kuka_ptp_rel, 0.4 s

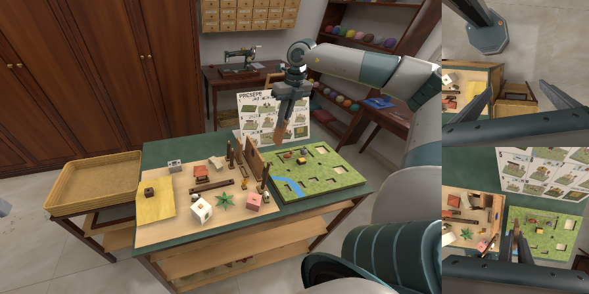R joints 113 72 -107 97 -82 94 37, 543 -526 1053, -1 1 -100, -21 -98 -1, 11. L joints 114 61 -90 122 -68 101 -116, 462 317 1150, 0 0 -100, 0 100 0, 128. Torso joints 719. Base. Head -27 41. Camera 129 -39 1452, 67 -34 -66, -45 -89 0

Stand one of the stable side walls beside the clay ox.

R: PTP_REL {A1 -5.89, A2 2.09, A3 -3.68, A4 -2.79, A5 -2.94, A6 -8.68, A7 -5.03}
R: GRIP(0.0)
L: PTP_REL {A1 0.16, A2 -0.05, A3 0.08, A4 -0.14, A5 0.17, A6 0.16, A7 -0.03}
SET_torso({t1 -1.8})
